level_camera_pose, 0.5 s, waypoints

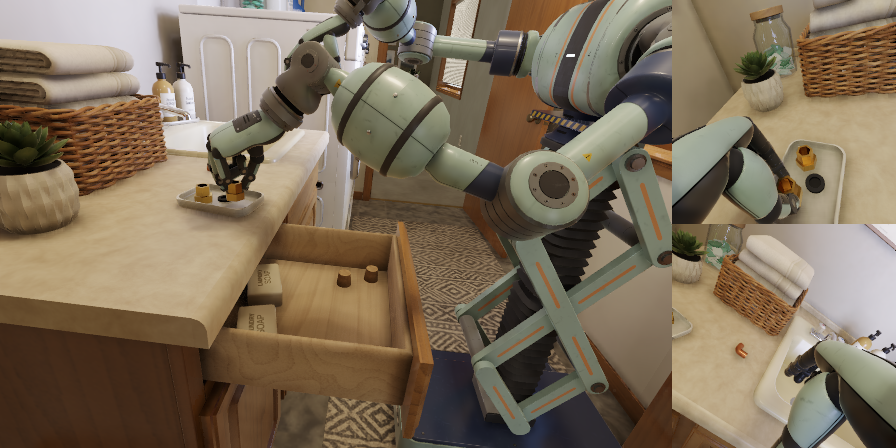R -43 45 818, 0 100 0, -100 0 10, 96, tips 15 -12 123, 21 106 124, 4 106 125, -13 107 122. L -153 188 535, -14 94 30, 91 1 41, 7, tips 15 -31 124, 15 -62 125, 7 -45 63, -10 -42 56. Camera 403, 3 42 91, 100 -7 0
R489511454500600500400500510096t500500500i500500500m500500500r500500500 L462547384486594530591501541007t500500500i500500500m500500500r500500500

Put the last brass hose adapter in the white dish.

L462551384486594530591501541000t502488497i502512496r500499500
